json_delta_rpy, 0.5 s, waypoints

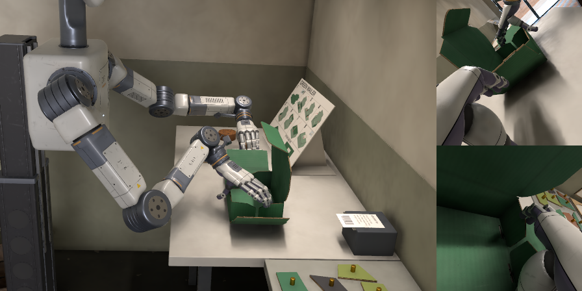R 543 -57 45, 15 -9 -99, 83 -53 17, 96, tips 15 -36 107, 21 129 107, 4 130 108, -12 131 105, -31 125 84. L 583 318 55, 8 -44 -89, 1 90 -44, 96, tips 15 12 123, 21 -106 124, 4 -107 125, -13 -106 121, -27 -101 104. Base. Camera 348 -1442 745, 7 93 -35, 100 -6 5

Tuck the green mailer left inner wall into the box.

{"right": {"position": {"x": 0.8, "y": -0.6, "z": -3.5}, "rotation": {"roll": 0.4, "pitch": 1.0, "yaw": 0.0}, "thumb": {"thumb_x": 0.0, "thumb_y": 0.2, "thumb_z": -0.1}, "index": {"index_x": 0.4, "index_y": -4.2, "index_z": 2.8}, "middle": {"middle_x": 0.1, "middle_y": 0.5, "middle_z": 0.0}, "ring": {"ring_x": 0.2, "ring_y": 0.6, "ring_z": 0.0}, "little": {"little_x": -0.5, "little_y": 0.3, "little_z": -0.4}}, "left": {"position": {"x": 1.4, "y": -45.6, "z": 32.2}, "rotation": {"roll": -2.3, "pitch": -8.1, "yaw": 4.4}, "grip": 0.78, "thumb": {"thumb_x": 0.1, "thumb_y": -15.1, "thumb_z": 2.0}, "index": {"index_x": 0.0, "index_y": 13.3, "index_z": 0.9}, "middle": {"middle_x": 0.0, "middle_y": 13.0, "middle_z": 0.0}, "ring": {"ring_x": 0.0, "ring_y": 14.3, "ring_z": 0.2}, "little": {"little_x": -0.4, "little_y": 6.7, "little_z": 3.5}}, "base": {"forward": 0.0, "left": 0.1, "turn_left": 0.0}}
